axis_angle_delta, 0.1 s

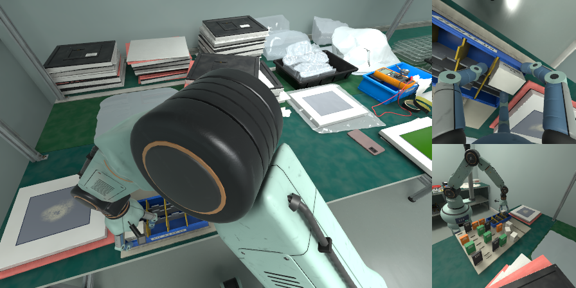R 301 371 822, -2 0 -100, -2 100 0, 67, tips 0 -41 147, 36 21 147, -36 20 146. Base. Camera 52 190 1437, 63 -17 -75, -26 -96 0

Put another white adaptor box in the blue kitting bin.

position: 0.1 -0.1 1.4; rotation: 0.03 -0.03 1.00 0.3; gripper: 6.7; thumb: 0.0 0.0 0.0; index: 0.0 0.0 0.0; middle: 0.0 0.0 0.0
base: 0.0 0.0 0.0
